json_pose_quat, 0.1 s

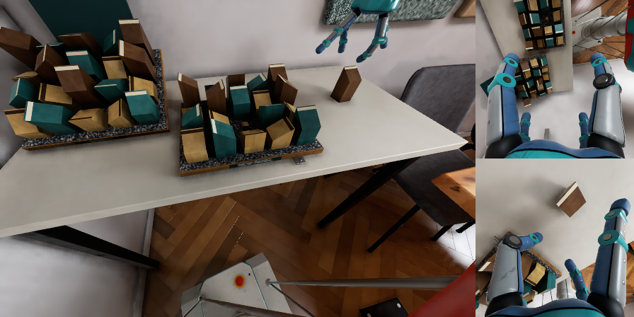R 463 -474 149, 1 0 -100, -99 14 -1, 53, tips 0 -33 123, 93 0 111, 0 33 123, -97 0 108. L 448 14 516, 0 0 -100, -89 -45 0, 126, tips 0 73 123, 73 0 123, 0 -73 123, -73 0 123. Base. Head -23 50. Camera 147 -30 282, 59 -25 -77, -39 -92 0
{"right": {"position": [0.463, -0.474, 0.149], "rotation": [0.002, -0.656, 0.754, -0.002], "gripper": 0.053, "thumb": [0.000, -0.033, 0.123], "index": [0.093, 0.000, 0.111], "middle": [0.000, 0.033, 0.123], "ring": [-0.097, 0.000, 0.108]}, "left": {"position": [0.448, 0.014, 0.516], "rotation": [0.000, 0.852, -0.524, 0.001], "gripper": 0.126, "thumb": [0.000, 0.073, 0.123], "index": [0.073, 0.000, 0.123], "middle": [0.000, -0.073, 0.123], "ring": [-0.073, 0.000, 0.123]}, "base": [0.000, 0.000, 0.000], "head": [-0.397, 0.871]}

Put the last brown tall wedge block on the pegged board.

{"right": {"position": [0.472, -0.527, 0.138], "rotation": [0.000, -0.660, 0.751, -0.004], "thumb": [0.000, -0.033, 0.124], "index": [0.096, 0.000, 0.109], "middle": [0.000, 0.032, 0.123], "ring": [-0.097, 0.000, 0.109]}, "left": {"position": [0.449, 0.014, 0.516], "rotation": [0.000, 0.852, -0.523, 0.000]}, "head": [-0.396, 0.870]}
